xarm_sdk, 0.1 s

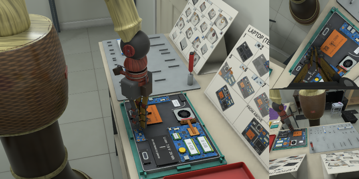R 446 -260 901, 0 0 -100, 73 68 0, 5. Camera 384 -1005 1539, 6 82 -56, 99 -10 -5
arm.set_servo_cartesian([445.5, -259.8, 901.1, -179.8, 0.0, 133.0])
arm.set_gripper_position(34)

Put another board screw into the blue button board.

arm.set_servo_cartesian([445.2, -259.8, 900.3, -179.8, 0.0, 133.0])
arm.set_gripper_position(0)
